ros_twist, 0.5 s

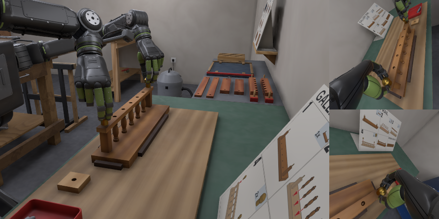R 528 -160 1004, 1 1 -100, 46 -89 -1, 20, tips 14 29 124, 24 64 125, 6 63 124, -10 41 57, -21 41 52. L 566 179 1004, 1 1 -100, -62 78 0, 20, tips 16 -30 124, 24 -65 125, 6 -65 125, -10 -41 57, -21 -41 52. Base. Camera 763 -737 1243, -14 92 -36, 99 15 0

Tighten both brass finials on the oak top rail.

right_twist: {linear: {x: 0.000, y: 0.002, z: 0.000}, angular: {x: 0.00, y: 0.00, z: -1.48}}
right_gripper: {position: 0.004}
right_thumb: {thumb_x: 0.002, thumb_y: 0.025, thumb_z: -0.012}
right_index: {index_x: -0.001, index_y: -0.014, index_z: -0.006}
right_middle: {middle_x: 0.000, middle_y: -0.013, middle_z: -0.007}
right_ring: {ring_x: -0.001, ring_y: 0.002, ring_z: -0.001}
right_little: {little_x: 0.000, little_y: 0.000, little_z: 0.000}
left_twist: {linear: {x: -0.001, y: 0.000, z: -0.001}, angular: {x: 0.00, y: 0.00, z: -1.38}}
left_gripper: {position: 0.004}
left_thumb: {thumb_x: 0.002, thumb_y: -0.012, thumb_z: -0.004}
left_index: {index_x: -0.001, index_y: 0.007, index_z: -0.002}
left_middle: {middle_x: -0.001, middle_y: 0.008, middle_z: -0.003}
left_ring: {ring_x: -0.002, ring_y: -0.002, ring_z: -0.001}
left_little: {little_x: 0.000, little_y: 0.000, little_z: 0.000}
cmd_vel: {linear: {x: 0.000, y: 0.000}, angular: {z: 0.000}}
